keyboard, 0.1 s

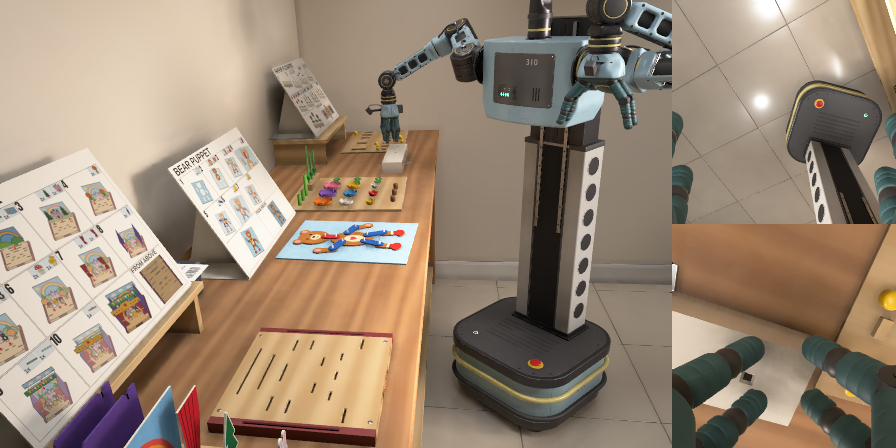R 180 491 2133, 2 100 -1, -15 1 99, 21, tips 19 -19 131, 19 18 131, -19 18 131, -19 -19 131. L 529 257 1158, 0 100 0, -77 0 64, 112, tips 19 66 131, 19 -66 131, -19 -66 131, -19 66 131. Base. Camera 1343, -3 37 93, 100 7 0

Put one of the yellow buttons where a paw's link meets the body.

R> d13 f1 w26 e2
